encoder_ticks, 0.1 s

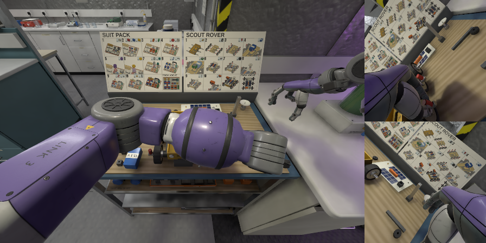R joints 63 60 -15 100 66 -81 3, 535 -360 1020, 0 0 -100, 97 26 0, 76, tips 15 1 124, 24 92 125, 6 92 126, -10 41 66. L joints 101 -7 -96 99 38 -110 95, 424 -122 920, 8 25 -96, -100 1 -8, 3, tips 14 -34 124, 16 -60 126, 6 -45 63, -10 -44 56. Torso joints 436. Base. Head 0 45. Camera 166 0 1322, 71 0 -70, 0 -100 0
2763,2729,1876,3189,2804,1121,2087,76,15,1,124,24,92,125,6,92,126,-10,41,66,3201,1974,953,3174,2475,794,3130,3,14,-34,124,16,-60,126,6,-45,63,-10,-44,56,436,0,0,2048,2048,2557

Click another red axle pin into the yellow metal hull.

2763,2729,1876,3190,2804,1121,2087,76,15,1,124,24,92,125,6,92,126,-10,40,65,3206,1976,960,3180,2480,786,3127,5,14,-33,124,16,-60,126,6,-45,63,-10,-44,55,437,0,0,2048,2049,2557
